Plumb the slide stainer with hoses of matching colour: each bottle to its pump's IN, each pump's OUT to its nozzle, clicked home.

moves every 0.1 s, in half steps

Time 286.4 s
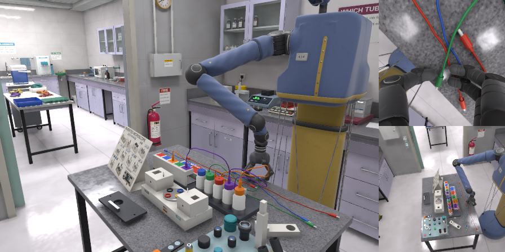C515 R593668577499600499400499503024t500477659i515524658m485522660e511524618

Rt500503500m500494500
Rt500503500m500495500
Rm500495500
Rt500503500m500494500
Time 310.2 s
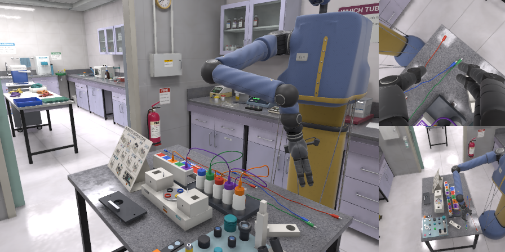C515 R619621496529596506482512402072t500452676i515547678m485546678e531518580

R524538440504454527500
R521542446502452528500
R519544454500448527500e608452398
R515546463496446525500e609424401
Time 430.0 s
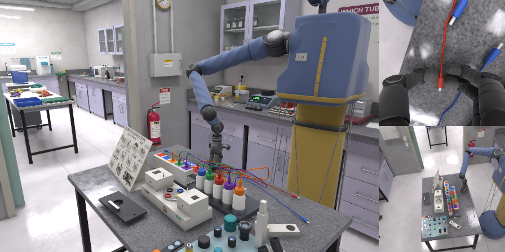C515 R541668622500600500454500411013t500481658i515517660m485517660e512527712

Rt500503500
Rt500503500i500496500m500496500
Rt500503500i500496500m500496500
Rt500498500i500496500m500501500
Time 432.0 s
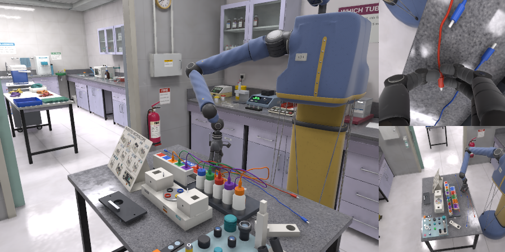C515 R541664622500600500454500411003t500484658i515505660m485514661e511526713

R502480501
R503484499
R503490499
hold
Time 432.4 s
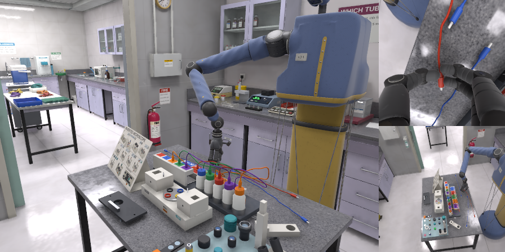C515 R541661622500600500454500411003t500484658i515505660m485514661e511525713

hold
R503484499502498501500
R502468496500496500500
R497452487494494490500
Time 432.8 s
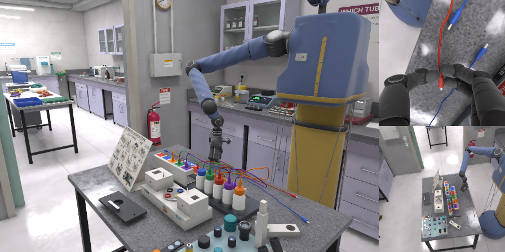C515 R541657621501600500456500410003t500484658i515505660m485514661e511523714

R494440481490492479500
R488438476487494469500i500497499m500495498
R481440468484496461500t500505498i500496498
R472446463482498457500m500494497e501462525
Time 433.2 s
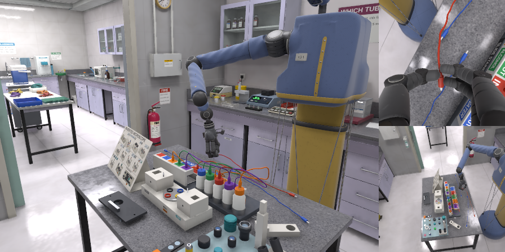C515 R538644615525596490459501409003t500485658i515505660m485514661e511516720

R469454464480502456500t500506497i500495497m500493497
R464460468481510459500t500507497
R462466474480516460500t500508496i500494496m500492496
R457468478478518460500i500494497
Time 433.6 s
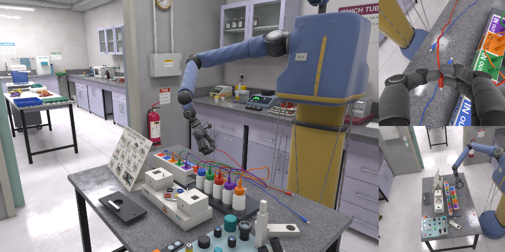C515 R531636608551582474453501412002t500485658i515505660m485514661e512512723

R455472482477520461500
R454474485478522464500
R452478489477522466500
R451478491474522467500
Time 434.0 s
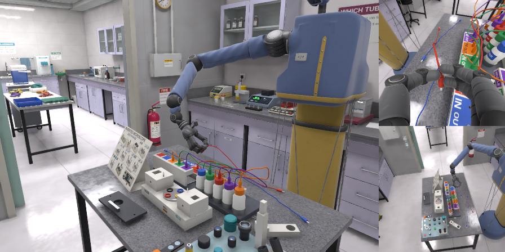C515 R520630604564560453440501420001t500485658i515504660m485514661e513513726

R452480493473524468500
R450482497472526470500
R450486501472524472500
R456488502474522476500e515530510
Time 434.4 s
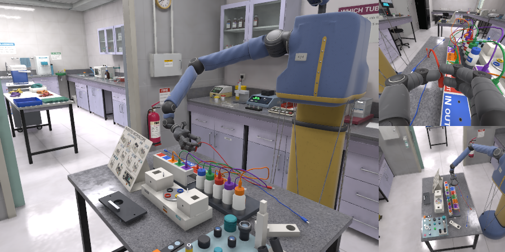C515 R509626603565535433428501431001t500485658i515504660m485514661e516519729

R463490502477522479500e518532514
R468492502480522483500
R471494503480520486500
R476494503482518486500
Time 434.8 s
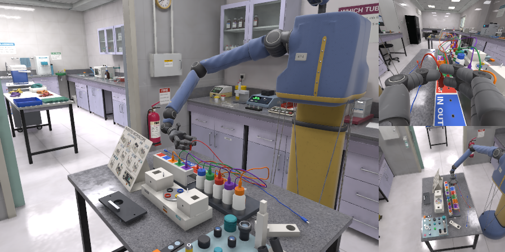C515 R501624604558516421419501441001t500485658i515504660m485514661e521525732

R477494502484518487500
R476494503487522491500
R473496504491526495500
R473494504495526497500
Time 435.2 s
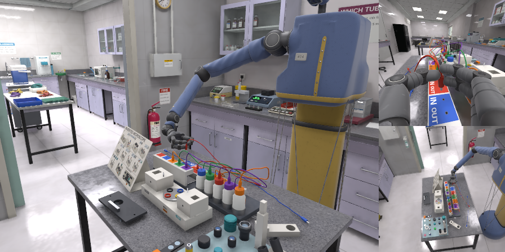C515 R494623604546507412411502454001t500485658i515504660m485514661e528533738

R475494501495528497500
R480498499496530498500
R487502495498534499500
R493504492500536500500
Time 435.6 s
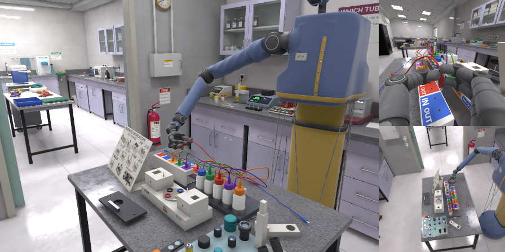C515 R489623604526505404403502474001t500485658i515504660m485514661e535538746

R508512484500540500500e542526533
R523520473500544500500e546536528
R539530464498548499500e553554523
R550536458498546499500
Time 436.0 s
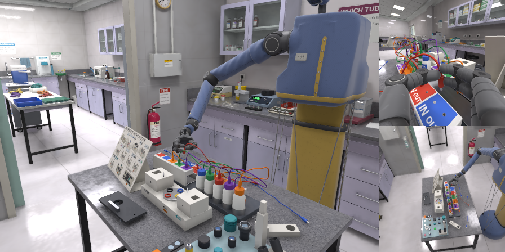C515 R494629597495505400400502505001t500485658i515504660m485514661e544544752

R553540457498536499500
R547538461500526500500
R536534469501518498500t500507497
R523526478501514498500
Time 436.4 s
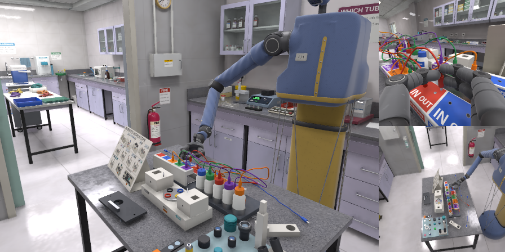C515 R501637590477505403403503523001t500485658i515504660m485514661e554558751

R514518487500510500500t500505498i500497498m500494497
R508510493500506500500t500503499m500495498
R504504497
Rt500504498
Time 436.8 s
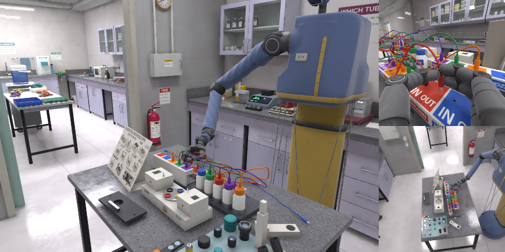C515 R502640589474505404404503527002t500485659i515504660m485514661e557562750

hold
hold
R510498498
R515502497500502500500
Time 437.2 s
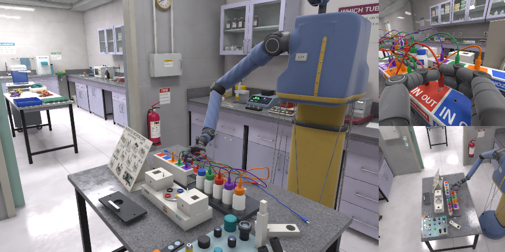C515 R503640588474505404404503527002t500485659i515504660m485514661e557562750

R514504494
R511504492
R505502494
R502502496
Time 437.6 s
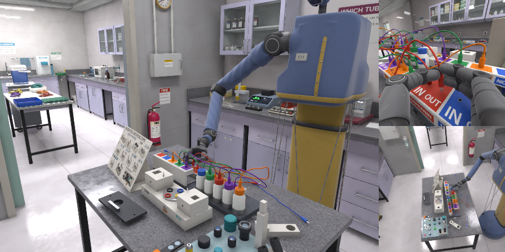C515 R504641587473505404404503527002t500485659i515504660m485514661e559565749

R502502496
R502502496
R502500496
R502500496
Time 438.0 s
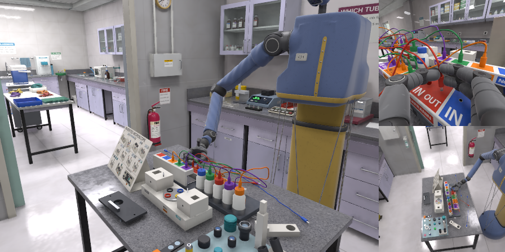C515 R504642586473505404404503527002t500485659i515504660m485514661e559566749

R501502498
R503502499
hold
hold
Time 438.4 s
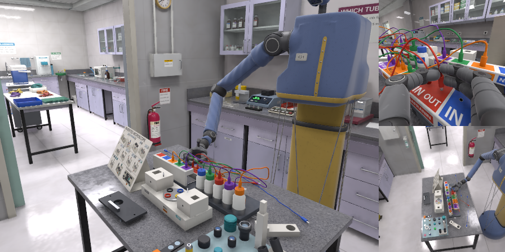C515 R504643586473505404404503527002t500485659i515504660m485514661e559566748

R503498499t500505497m500494497
Rt500506497i500496498m500493497
Rt500507496i500495497m500492496
R503500499
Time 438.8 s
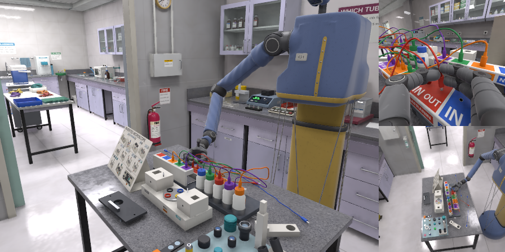C515 R504643586473505404404503527001t500485659i515504660m485514661e559566748

R502500496t500508496i500494497m500491496
R502502496
hold
hold
hold
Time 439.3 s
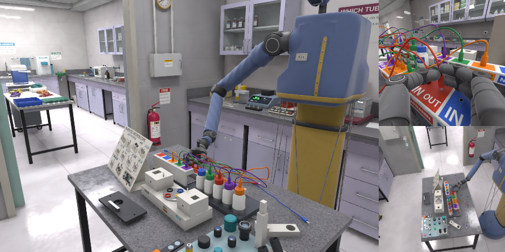C515 R504643586473505404404503527001t500485659i515504660m485514661e559567748

R501502503t500511494i500492495m500489494
R500504509t500513492i500490493m500487493
R500506509
R501508507t500514492m500487493
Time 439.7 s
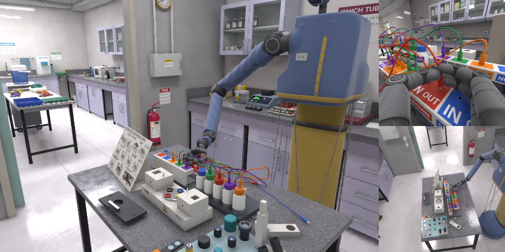C515 R503644587473505404404503527000t500485658i515503660m485512661e559566748

R500506504
Re497500496
Ri500490494
hold
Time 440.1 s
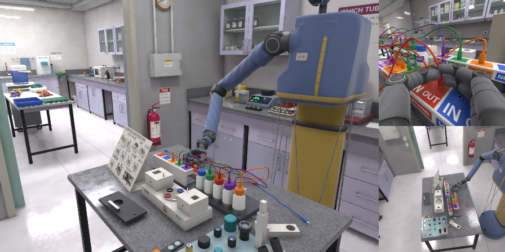C515 R503644587473505404404504527000t500485659i515503660m485512661e559566748

hold
R501510503
R501516503
R501522503
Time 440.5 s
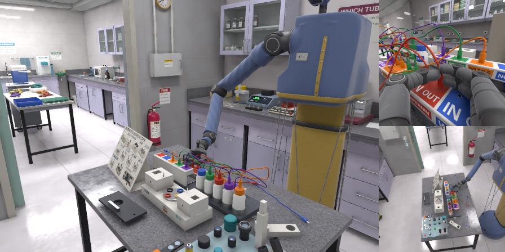C515 R503645587473504404404504527000t500485659i515503660m485512661e559567747

R501524503
R501518503
hold
R502518505
R502516505
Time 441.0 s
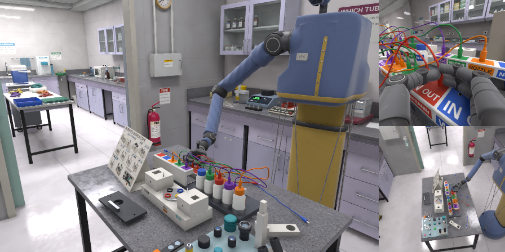C515 R503646587473504404404504527000t500485659i515503660m485512661e560568747

R502506505
R502496505
R503494504
hold
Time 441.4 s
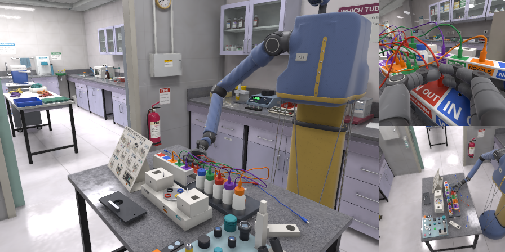C515 R503646587473505404404504527000t500486659i515503660m485512661e559567748

hold
R502496501t500513492i500492494m500489493
Rt500506496i500501497m500495496
R502496501t500498499i500511499m500502498
Rt500495500i500514500m500505499
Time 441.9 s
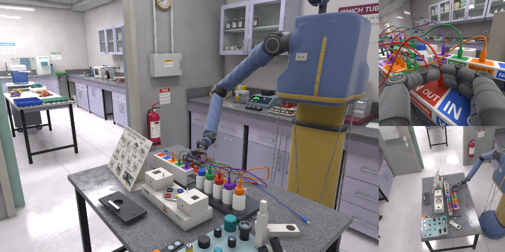C515 R503645587473505404404504527005t500484658i515509659m485514661e560567747

R502496501t500495500i500513501m500505499
R504496502t500496500i500508501
R504494505t500499500i500502500m500502500
R504492509
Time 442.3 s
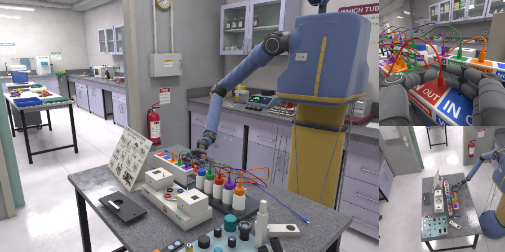C515 R503645588473505404404503527016t500480659i515518660m485518660e560567748

R506490514i500499500
R510488521t500496500i500504500m500504500
R511480528500494500500t500493500i500507500m500506500
R512472533499486502500t500494500m500506500
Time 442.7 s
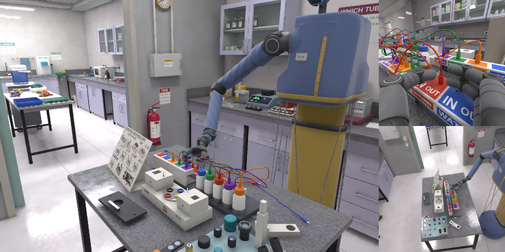C515 R505642593476505403403503525024t500476659i515522660m485522660e559562752

R514466534499472502500i500504500e458436517
R518462536500460500500e443426507
R517460533500452500500
R522460531500450500500
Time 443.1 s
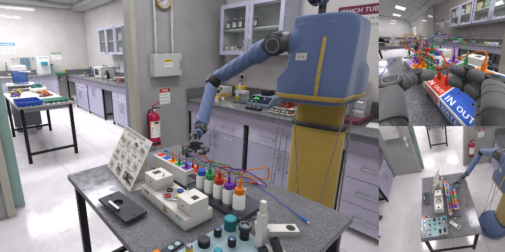C515 R509635600504505400400503496028t500474659i515525660m485524660e549547754

R524460528499450502500
R525462526499452502500
R524466519504456502500
R522470514510460503500
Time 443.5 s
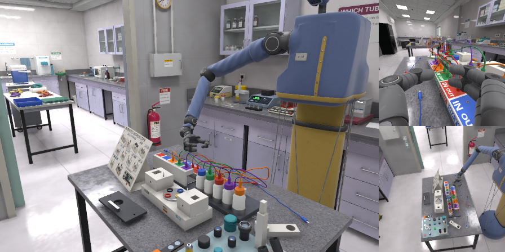C515 R515628606536507407407503464028t500474659i515525660m485524660e539535751

R521474511511462505500
R521478508512466506500
R521480506513468509500e466470474
R521480506515470510500e470484471
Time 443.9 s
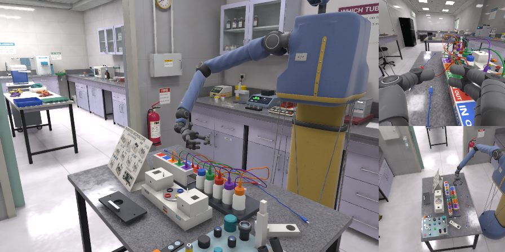C515 R520624608556517419417502444028t500474659i515525660m485524660e530526746

R521482504513472509500e473490468
R519484503512472511500e472492463
R520486501512472511500
R521484499512472513500
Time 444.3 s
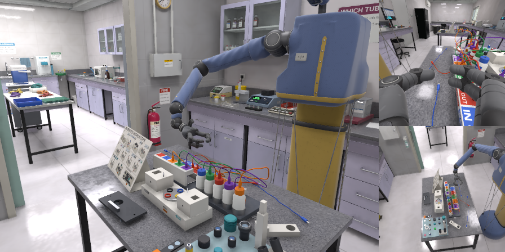C515 R523622609568528432429502430028t500474659i515525660m485524660e525523741

R521486497512472513500
R523488498512470515500
R526488498513468518500
R530486495512464520500
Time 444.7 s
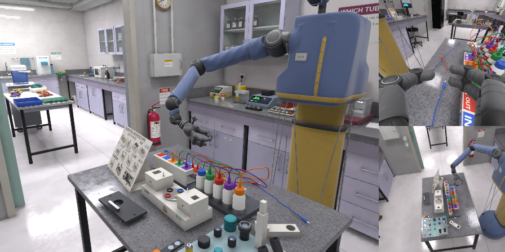C515 R528620609576541450445502417028t500474659i515525660m485524660e519521733

R533488492513460522500
R534490490514458525500
R538492488512456529500
R539492486510454530500
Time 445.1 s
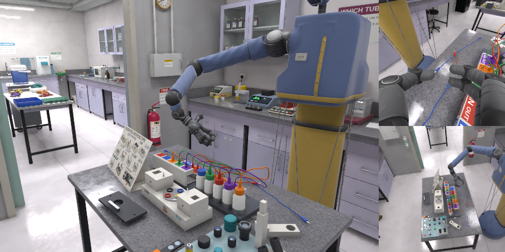C515 R535620608577559477471501404028t500474659i515525660m485525660e513521720

R540496487507454530500
R539498484504454531500
R540500482502454530500e473492426
R541502481500454531500e468474421
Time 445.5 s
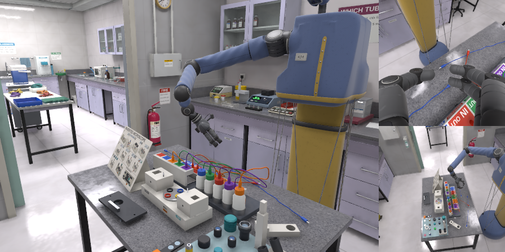C515 R543621606565576503503501400028t500474659i515525660m485525660e508522706

R542504479497454532500e469466424
R542506479495454531500e472466423
R544508480493454532500e473456421
R544510480489454530500e475448418
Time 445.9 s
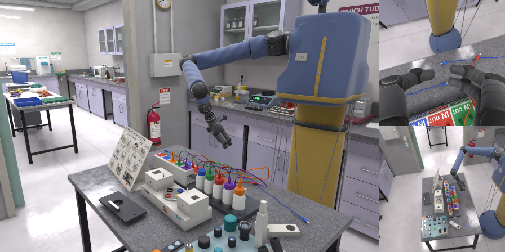C515 R551623602542589517537501407028t500474659i515525660m485525660e502513689

R545514478485452529500e477444412
R544516475485450526500e480444411
R544516475481450524500e488454413
R544518475479450523500e494482436
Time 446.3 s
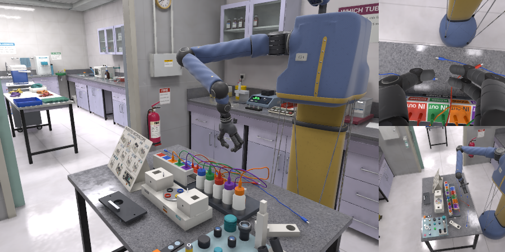C515 R559628597518597517568500427028t500474659i515525660m485525660e497502670

R544522475477450520500e501508453
R542524474476448517500
R541524472478444513500
R543528468479440510500
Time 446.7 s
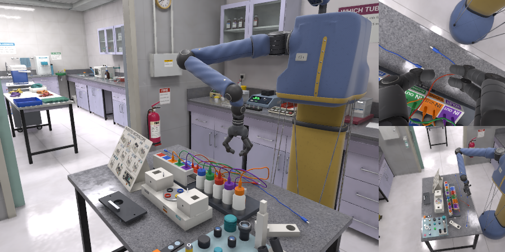C515 R567634590502600504592500461028t500474659i515525660m485525660e498505659

R542532465487438504500
R540532462495436502500e508524448
R539532459497434501500e512532450
R536532460498432499500e515536458
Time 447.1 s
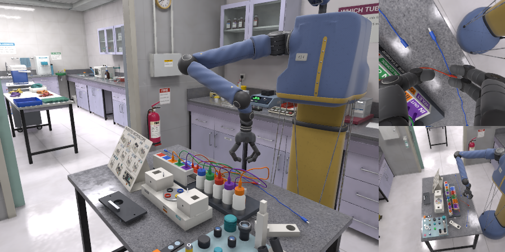C515 R575642582500600500600500509028t500474659i515525660m485525660e500512647

R532532464500432500500
R529530465499432502500
R524526465497432501500
R521524468498432499500
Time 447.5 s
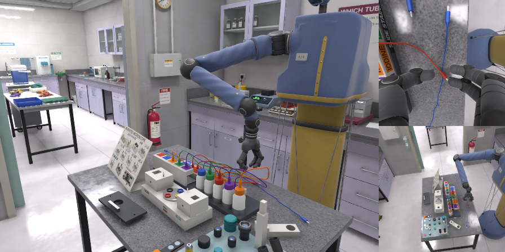C515 R580648574500600500582500558028t500474659i515525660m485525660e504518636

R518524473500432500500e508504466
R516522477500432500500e508500466
R510520480500438500500e506500476
R507518486500446500500
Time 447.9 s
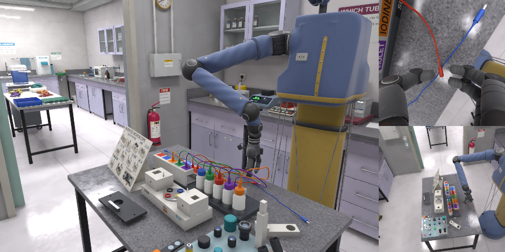C515 R583654569500600501545499589028t500474659i515525660m485525660e506519627

R505516491498466499500
R502512496498486499500
R502506501
hold
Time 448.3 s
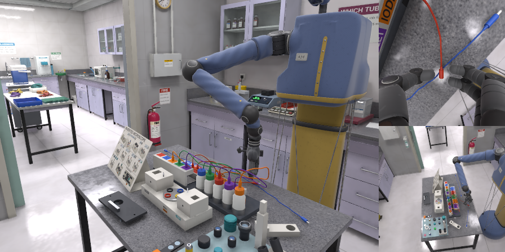C515 R583656568500600500535500594028t500474659i515525660m485525660e507520626

hold
R505508498499496502500t500503500i500498500m500497500
R508518497499494502500t500504499m500498499
R508526497502492501500t500508497i500495498m500495498
